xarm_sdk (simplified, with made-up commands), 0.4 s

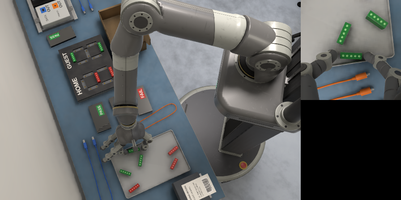R 406 312 34, -16 36 -92, 89 45 2, 55, tips 0 -40 176, 30 125 157, 0 38 178, -30 125 156. Camera 285 505 1365, 8 -30 -95, -97 -25 0
arm.set_servo_cartesian([406.4, 312.3, 34.1, 178.8, -23.0, 117.4])
arm.set_gripper_position(309)
arm.move_thumb(0.0, -40.3, 175.6)
arm.move_index(30.3, 124.9, 156.7)
arm.move_middle(0.0, 38.4, 178.2)
arm.move_ring(-30.3, 125.1, 156.4)

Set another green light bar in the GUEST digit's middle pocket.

arm.set_servo_cartesian([406.8, 312.0, 33.3, 178.7, -22.9, 117.4])
arm.set_gripper_position(272)
arm.move_thumb(0.0, -35.3, 175.6)
arm.move_index(30.3, 124.9, 156.3)
arm.move_middle(0.0, 33.3, 178.2)
arm.move_ring(-30.3, 125.1, 156.5)
